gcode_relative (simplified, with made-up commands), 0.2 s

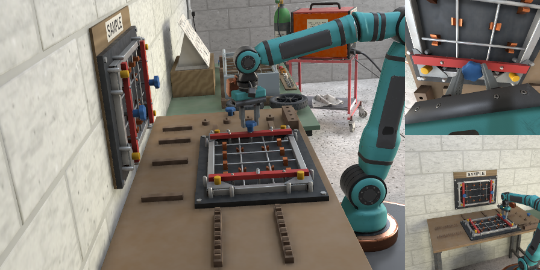R 462 65 88, 0 0 -100, 91 41 0, 39. Camera 380 1728 663, 14 -93 -34, -99 -12 -8

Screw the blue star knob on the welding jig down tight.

G91 G1 X-0.6 Y-0.8 Z-0.1 A0.1 B0.0 C-23.1 S1.2
